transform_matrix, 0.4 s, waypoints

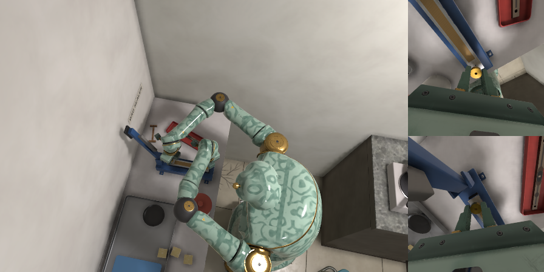R 577 -147 102, 7 0 -100, -26 -96 -2, 24. L 401 -156 103, 0 0 -100, -69 -72 0, 23. Base. Camera 313 366 1494, 9 -44 -90, -97 -25 2
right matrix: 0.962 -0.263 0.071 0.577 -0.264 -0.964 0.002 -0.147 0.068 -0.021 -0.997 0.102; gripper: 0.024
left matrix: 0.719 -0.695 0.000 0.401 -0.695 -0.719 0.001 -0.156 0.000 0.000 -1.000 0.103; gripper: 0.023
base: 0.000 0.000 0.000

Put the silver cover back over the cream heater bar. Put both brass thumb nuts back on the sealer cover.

right matrix: 0.964 -0.255 0.072 0.577 -0.256 -0.967 0.005 -0.147 0.068 -0.023 -0.997 0.094; gripper: 0.001
left matrix: 0.729 -0.684 -0.001 0.402 -0.684 -0.729 -0.002 -0.156 0.001 0.002 -1.000 0.095; gripper: 0.014
